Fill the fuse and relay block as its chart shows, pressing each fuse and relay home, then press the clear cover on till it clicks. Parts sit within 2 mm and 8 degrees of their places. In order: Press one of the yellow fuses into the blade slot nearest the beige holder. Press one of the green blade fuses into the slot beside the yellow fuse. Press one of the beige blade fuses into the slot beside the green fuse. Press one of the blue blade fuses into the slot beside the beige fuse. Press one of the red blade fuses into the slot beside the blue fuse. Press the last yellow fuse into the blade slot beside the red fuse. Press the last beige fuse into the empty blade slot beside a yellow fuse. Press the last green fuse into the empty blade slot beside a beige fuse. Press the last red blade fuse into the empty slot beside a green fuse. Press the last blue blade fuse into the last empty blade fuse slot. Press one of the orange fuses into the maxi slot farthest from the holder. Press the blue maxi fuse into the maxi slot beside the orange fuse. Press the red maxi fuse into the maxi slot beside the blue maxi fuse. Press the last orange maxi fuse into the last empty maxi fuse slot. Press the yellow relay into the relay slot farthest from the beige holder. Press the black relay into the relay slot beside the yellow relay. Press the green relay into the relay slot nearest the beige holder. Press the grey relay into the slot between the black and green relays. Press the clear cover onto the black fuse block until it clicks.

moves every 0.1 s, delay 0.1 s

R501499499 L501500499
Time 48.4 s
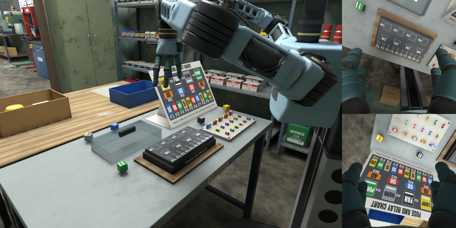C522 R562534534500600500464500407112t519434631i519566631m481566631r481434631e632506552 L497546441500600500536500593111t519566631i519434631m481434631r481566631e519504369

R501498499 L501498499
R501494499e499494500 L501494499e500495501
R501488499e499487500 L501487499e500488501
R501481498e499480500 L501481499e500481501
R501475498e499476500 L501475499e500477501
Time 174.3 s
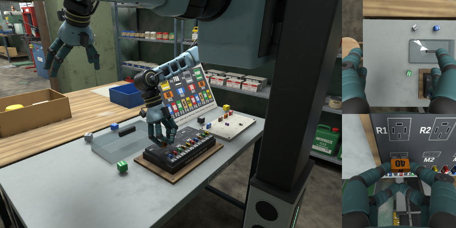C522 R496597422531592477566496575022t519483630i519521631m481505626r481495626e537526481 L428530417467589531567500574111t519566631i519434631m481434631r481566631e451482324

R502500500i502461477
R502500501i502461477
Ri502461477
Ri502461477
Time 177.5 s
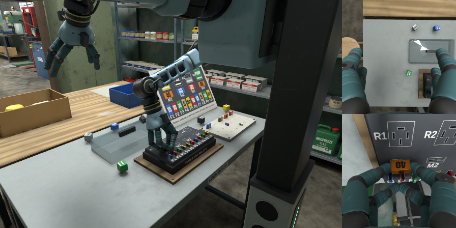C522 R496602421533592481566492575023t518483630i519522631m481505626r481495626e535527476 L428530416467589531567500574111t519566631i519434631m481434631r481566631e451482324

R502498501t500495500i500504500m500505500r500495500
Rt500492501i500506500m500513503r500487503
R502495500t501492501i500504500m500514504r500486504
R503485500t501497501i500499500m500513503r500487503
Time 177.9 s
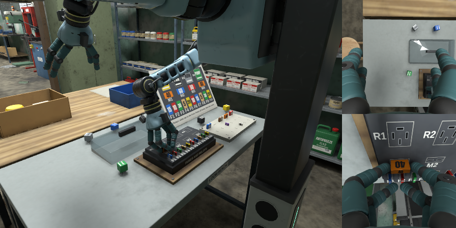C522 R496601421533592481566492575033t518478630i519527631m481511627r481489627e536527477 L428530417467589530567500574111t519566631i519434631m481434631r481566631e451482324

R505475504m500509502r500492502
R513472516r500495501
R523475530499500500500
R532484541
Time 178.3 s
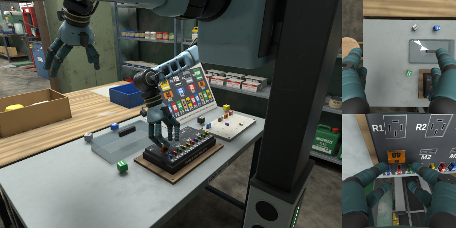C522 R497595423533593481566492575036t519475631i519526631m481524631r481477631e536525482 L428530416467589531567500574111t519566631i519434631m481434631r481566631e451482324

R537492547499500500500r500499500
R539498549499500500500r500499500
R539500550498500500500m500501500
R539500550498500500500
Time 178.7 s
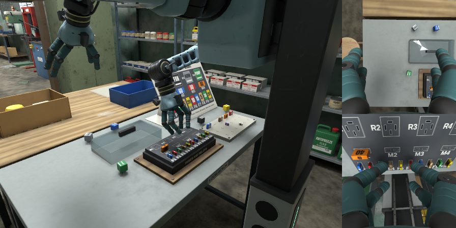C522 R509591439531593479566494575035t519475631i519526631m481525631r481475631e548522498 L428530417467589531567500574111t519566631i519434631m481434631r481566631e451482324

R539500550498500500500
R540500550499500501500
R540500550499500501500
R540500550499500500500
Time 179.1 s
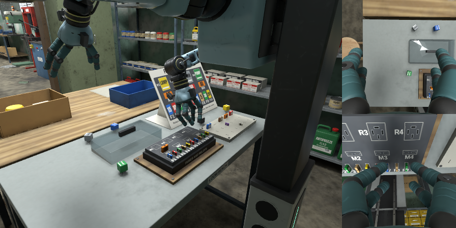C522 R522591456530593477567497575035t519475631i519526631m481526631r481475631e566518511 L428530417467589531567500574111t519566631i519434631m481434631r481566631e451482323

R539500549498500500500
R538501549
R537503548499500501500
R533509542
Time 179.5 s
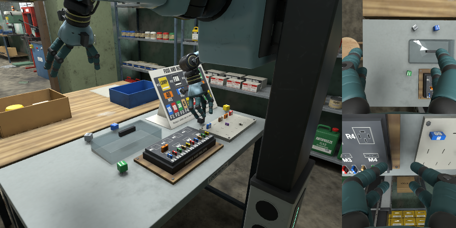C522 R536591474529593475567499574035t519475631i519526631m481526631r481475631e585511517 L428530417467589531567500574111t519566631i519434631m481434631r481566631e451482323

R528516534
R519523524500500500500
R513528515
R507529508
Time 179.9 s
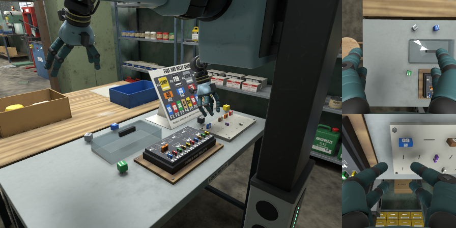C522 R545594486528593474567500574035t519475631i519526631m481526631r481475631e596508517 L428530417467589531567500574111t519566631i519434631m481434631r481566631e451482323

R503526503
R501517501
hold
hold
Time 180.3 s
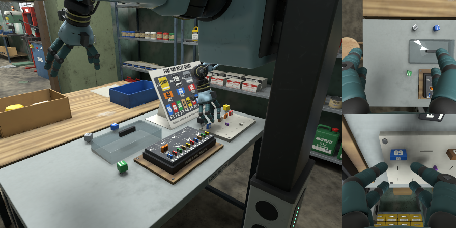C522 R547605489528592474567500574035t519475631i519526631m481526631r481475631e594511516 L428530417467589530567500574111t519566631i519434631m481434631r481566631e451482324

R501500499
hold
hold
hold
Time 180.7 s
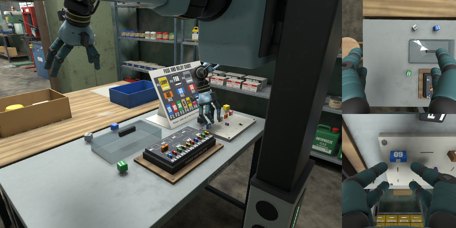C522 R547605489528593475567500574035t519475631i519526631m481526631r481475631e594512516 L428530417467589530567500574111t519566631i519434631m481434631r481566631e451482323

hold
R500499499
hold
hold
R501500499
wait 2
R501508499
R501515500
R501516500
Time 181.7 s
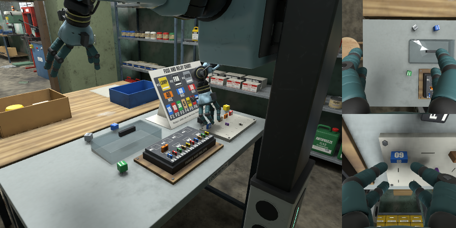C522 R547607489528593475567500574035t519475631i519526631m481526631r481475631e594512516 L428530417467589530567500574111t519566631i519434631m481434631r481566631e451482324

R501511500
R501505499
hold
hold
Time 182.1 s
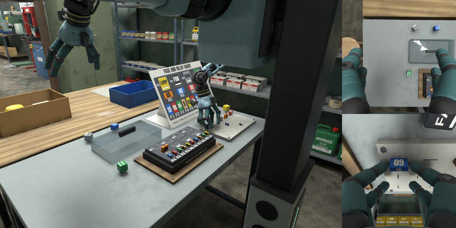C522 R547611489528593475567500574035t519475631i519526631m481526631r481475631e592514515 L428530417467589530567500574111t519566631i519434631m481434631r481566631e451482324

Rt500506500i500494500m500495500r500505500
Rt500504499i500494499m500495499r500505499
Rt500516494i500475490m500475491r500525491
Rt500505500i500495500m500496500r500504500
Rt500498501i500502501m500499502r500501502
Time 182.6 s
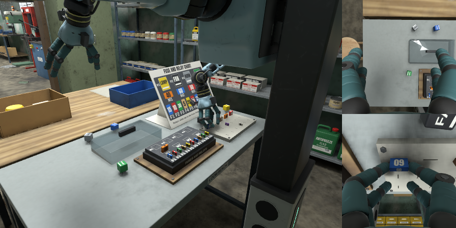C522 R547611489528593475567500574027t519479631i519522631m481522630r481479630e592514515 L428530417467589530567500574111t519566631i519434631m481434631r481566631e451482324

Rt500505499i500489497m500497500r500503500
Rt500521490i500465482m500473485r500527485
Rt500534480i500451463m500457465r500543465
R501498500t500535478i500451460m500463466r500537466
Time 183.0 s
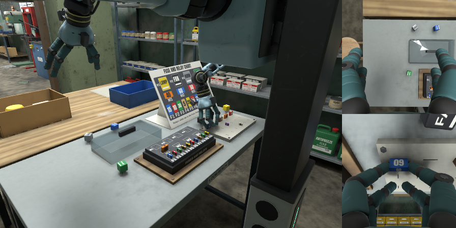C522 R547611489528593475567500574023t519480630i519520631m481508627r481493627e592514515 L428530417467589530567500574111t519566631i519434631m481434631r481566631e451482324

R501490500t500535479i500450460m500465469r500535469
R500479499t500533480m500466470r500534470
R499466497t500533481i500451461m500466471
R497457494r500534471
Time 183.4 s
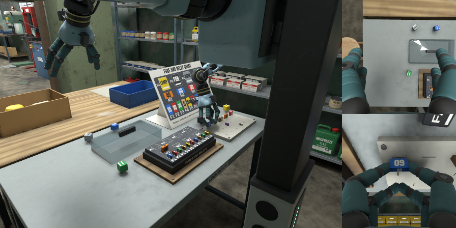C522 R547608489528593475567500574021t519482629i519520631m481505626r481496626e594513515 L428530417467589530567500574111t519566631i519434631m481434631r481566631e451482324

R489457483
R480463471500500499500
R471477459t500532482i500452463m500467472r500533472
R466489453500499498500e455514497
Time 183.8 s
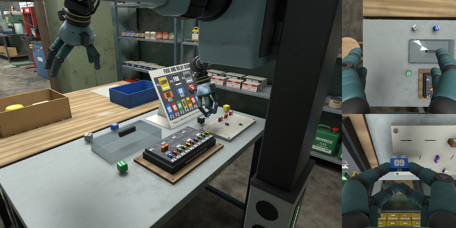C522 R545595486527593475567500574021t519482629i519520631m481505626r481496626e594509517 L428530417467589530567500574111t519566631i519434631m481434631r481566631e451482324

R464496450501499498500m500467473
R464499449t499531483i500452464m500468473r500532473
R465499450501500499500
R465499450
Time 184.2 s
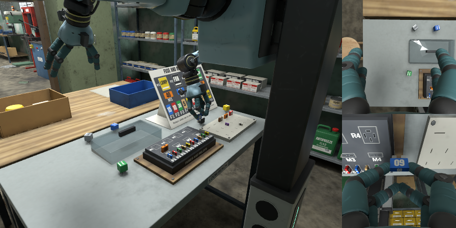C522 R531591467530592476566498575022t519482629i519520631m481505626r481496626e578514515 L428530417467589530567500574111t519566631i519434631m481434631r481566631e451482324

R465499450501499500500
R465499450
R466500451
R468500455500500500500
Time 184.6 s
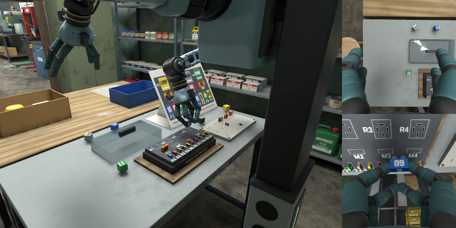C522 R518591449531592478566496575022t518482629i519520631m481505626r481496626e559520506 L428530417467589530567500574111t519566631i519434631m481434631r481566631e451482324

R474504463
R481509473
R490515484
R496517493
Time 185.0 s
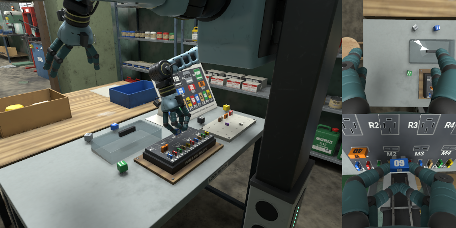C522 R507592435533592478565495576022t518482629i519520631m481505626r481496626e547524495 L428530416467589530567500574111t519566631i519434631m481434631r481566631e451482324

R500513498
R501507500501500501500
hold
hold
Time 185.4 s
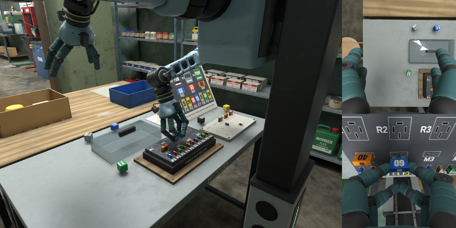C522 R506597433532592478565495576022t518482629i519520631m481505626r481496626e546526492 L428530417467589530567500574111t519566631i519434631m481434631r481566631e451482324

hold
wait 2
R502499501
hold
hold
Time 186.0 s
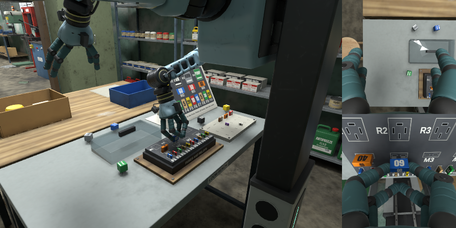C522 R506597433532592479565495576022t518482629i519520631m481505626r481496626e546526492 L428530417467589531567500574111t519566631i519434631m481434631r481566631e451482324

Rt501530484i499453464m500468474
R502500500
hold
hold
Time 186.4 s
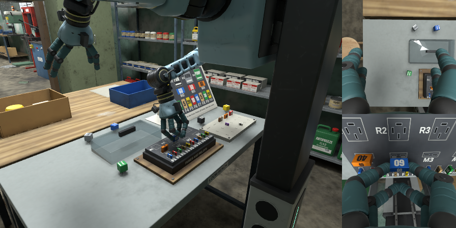C522 R506597434532592479565495576022t519482629i519520631m481505626r481496626e546525492 L428530416467589531567500574111t519566631i519434631m481434631r481566631e451482324

R502501500i499452463
R502502500
R503503499
R503503498
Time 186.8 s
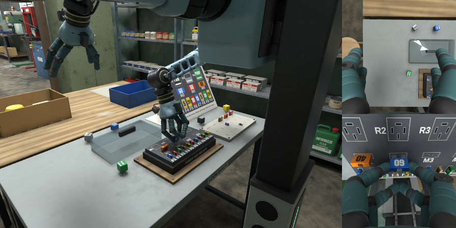C522 R506597434532592479565495576022t519482629i519520631m481505626r481496626e546526492 L428530417467589531567500574111t519566631i519434631m481434631r481566631e451482324

R503503499
R502503500
R501503500
hold
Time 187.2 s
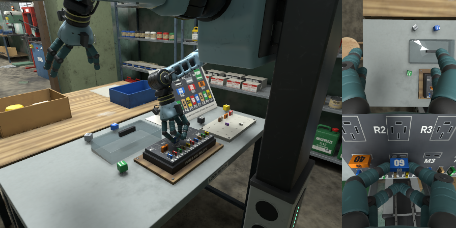C522 R507599433532592479565495576022t519482629i519520631m481505626r481496626e546526492 L428530416467589531567500574111t519566631i519434631m481434631r481566631e451482324

R501502500
hold
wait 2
R502503501
R501505501
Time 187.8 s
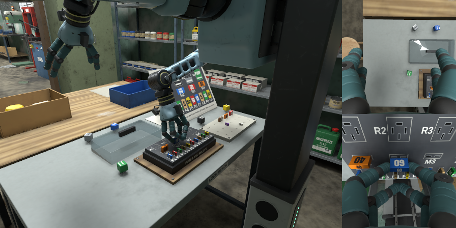C522 R507599433532593479565495576022t519482629i519520631m481505626r481496626e546526492 L428530416467589531567500574111t519566631i519434631m481434631r481566631e451482324

R501507501
R501508500
R502509500
R502510500
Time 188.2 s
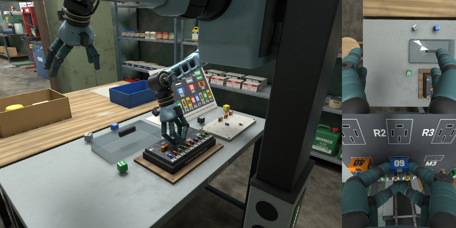C522 R507600433531593479565495575021t519482629i519520631m481505626r481496626e546527491 L428530416467589531567500574111t519566631i519434631m481434631r481566631e451482324

hold
Rt500524489i500460475m500474481r500526481
R502502501t500508497i500484494m500490495r500510495
R502500501t500499500i500501500m500501500r500499500
R502499501t500497500i500503500m500503500r500497500
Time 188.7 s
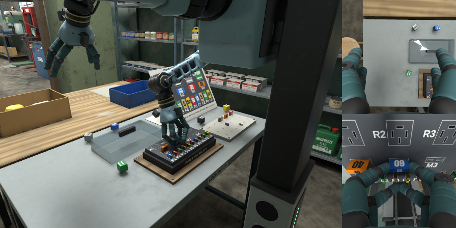C522 R507601433531593479565495575023t519481629i519520631m481506627r481495627e546527491 L428530416467589531567500574111t519566631i519434631m481434631r481566631e451482324

Rt500496500i500505500m500505500r500496500
R502498500t500493501i500505500m500513502r500487502
R502496500t500492501i500503500m500514503r500485503
R502485501t500497501i500501500m500513503r500486503
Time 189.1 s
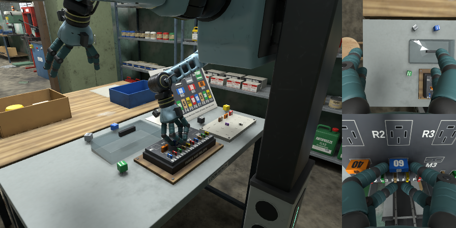C522 R507601433532592479565495575034t519475630i519525631m481514628r481487628e546527491 L428530417467589530567500574111t519566631i519434631m481434631r481566631e451482324

R504475504t500501501m500508503r500491503
R514472517m500505502
R526477531499500500500m500503501r500497501
R536486543
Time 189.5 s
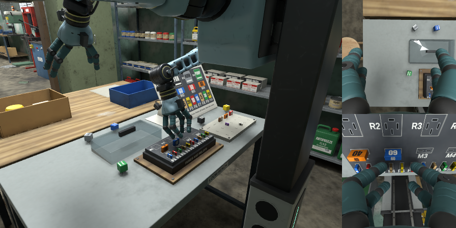C522 R509593436531593479565495575036t519474631i519526631m481524631r481476631e548524495 L427530416467589531567500574111t519566631i519434631m481434631r481566631e451482324

R540493548
R541498550m500501500
R541500550500501500500
R542500549
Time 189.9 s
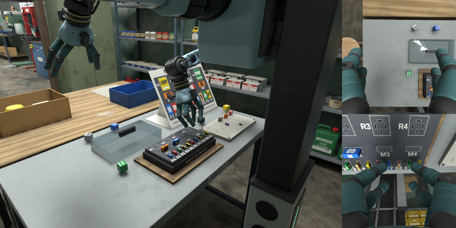C522 R521591451530593478566497575035t519474631i519526631m481525631r481475631e563520508 L428530417467589531567500574111t519566631i519434631m481434631r481566631e451482323

R542500550
R542500550499500499500
R541500550
R541500550499500500500
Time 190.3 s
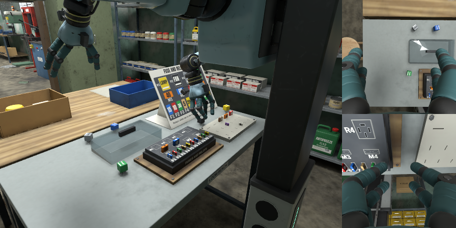C522 R537591471530593477566497575035t519474631i519526631m481525631r481475631e582513516 L428530417467589531567500574111t519566631i519434631m481434631r481566631e451482323

R541500549
R541500549
R541500549500500500500
R540500549
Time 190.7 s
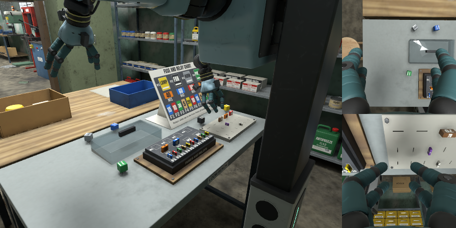C522 R551591489529593476567499575035t519474631i519526631m481525631r481475631e600505517 L428530417467589531567500574111t519566631i519434631m481434631r481566631e451482323

R540500549500500500500
R540500549499500500500
R541500549
R540500549
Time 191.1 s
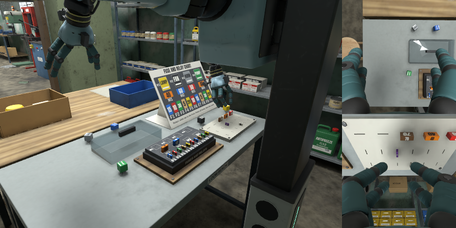C522 R566591507528592475567500574035t519474631i519526631m481525631r481475631e612498515 L428530417467589531567500574111t519566631i519434631m481434631r481566631e451482323

R540502548
R535508542
R530515535501501500500
R521523525
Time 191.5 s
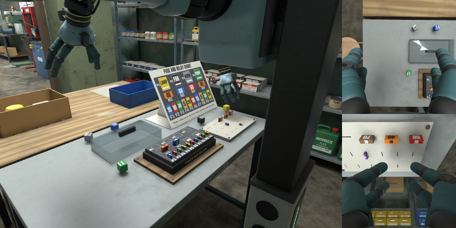C522 R579592523528592474567501574035t519474631i519526631m481526631r481475631e619495512 L428530417467589530567500574111t519566631i519434631m481434631r481566631e451482324

R514528516
R507529508
R503526503
R501517500
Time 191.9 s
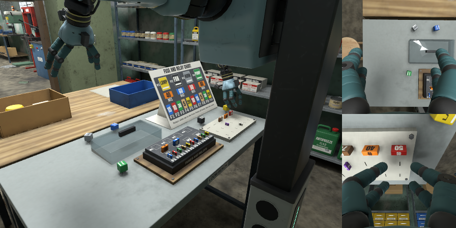C522 R584601529528592474568501574035t519474631i519526631m481525631r481475631e616498513 L428530417467589530567500574111t519566631i519434631m481434631r481566631e451482324

R501508499
hold
hold
hold
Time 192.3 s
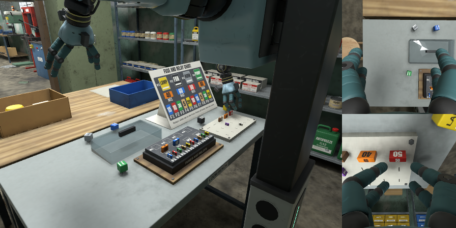C522 R584605529528593474567500574035t519474631i519526631m481526631r481475631e614500514 L428530417467589530567500574111t519566631i519434631m481434631r481566631e451482324

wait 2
R499500499
R499500498
hold
R500499499
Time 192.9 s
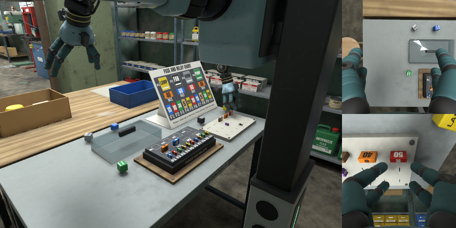C522 R584606529528593475567500574035t519474631i519526631m481526631r481475631e614501514 L428530417467589530567500574111t519566631i519434631m481434631r481566631e451482324

hold
hold
R500507499e493502503
R500514499
R501515499
